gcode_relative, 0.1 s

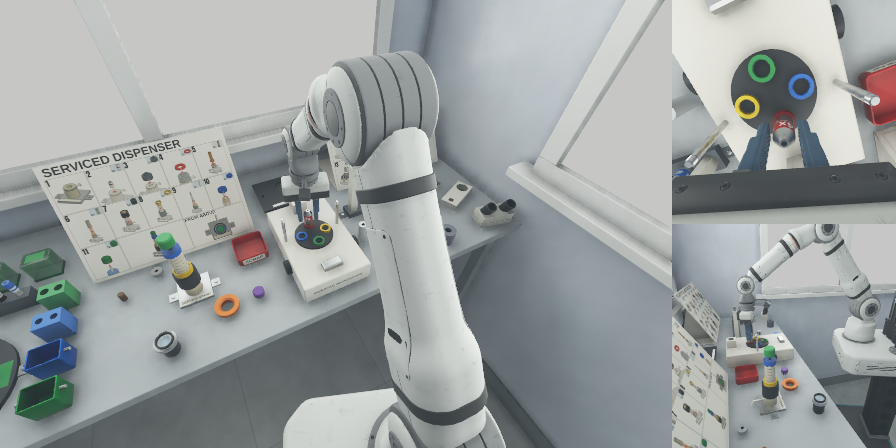R 593 149 952, -1 0 -100, -7 100 0, 31. Base. Camera 4 141 1525, 69 -8 -72, -11 -99 0

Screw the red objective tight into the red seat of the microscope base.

G91 G1 X0.9 Y-0.3 Z-0.2 A0.0 B0.0 C-1.5 S14.5
